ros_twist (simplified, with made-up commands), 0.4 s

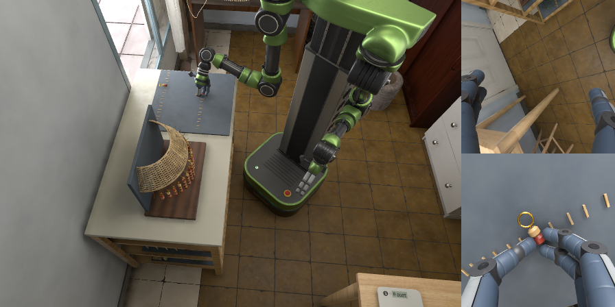R 264 -484 28, 0 0 -100, -96 -28 0, 5, tips 0 -11 144, 12 14 146, -12 8 145. L 300 252 22, 52 7 -85, -84 -11 -53, 126, tips 0 75 145, 12 -74 147, -12 -74 146. Base. Camera 974 427 1340, -36 -35 -86, -70 71 0

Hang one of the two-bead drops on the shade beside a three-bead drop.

right_twist: {linear: {x: 0.002, y: 0.001, z: 0.051}, angular: {x: 0.00, y: 0.00, z: 0.00}}
right_gripper: {position: 0.000}
right_thumb: {thumb_x: 0.000, thumb_y: 0.007, thumb_z: -0.002}
right_index: {index_x: 0.000, index_y: 0.000, index_z: 0.000}
right_middle: {middle_x: 0.000, middle_y: 0.000, middle_z: 0.000}
left_twist: {linear: {x: 0.000, y: 0.000, z: 0.000}, angular: {x: 0.00, y: 0.00, z: 0.00}}
left_gripper: {position: 0.126}
left_thumb: {thumb_x: 0.000, thumb_y: 0.000, thumb_z: 0.000}
left_index: {index_x: 0.000, index_y: 0.000, index_z: 0.000}
left_middle: {middle_x: 0.000, middle_y: 0.000, middle_z: 0.000}
cmd_vel: {linear: {x: 0.000, y: 0.000}, angular: {z: 0.000}}
